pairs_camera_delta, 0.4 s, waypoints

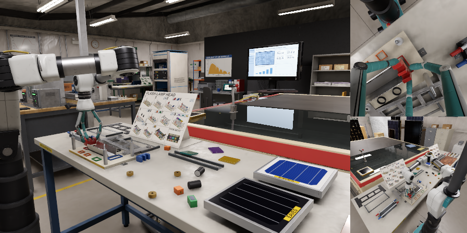R -437 112 1209, 2 98 19, 32 -18 93, 41, tips 0 -35 199, 8 4 193, -31 20 200. Base. Camera 374, -2 -98 -18

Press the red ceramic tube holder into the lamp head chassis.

position x=-1 y=+9 z=+1 rotation rx=-1.0 ry=-3.0 rz=-1.7 grip=-16 thumb thumb_x=+0 thumb_y=+18 thumb_z=-4 index index_x=+0 index_y=+0 index_z=+0 middle middle_x=+17 middle_y=-25 middle_z=-7
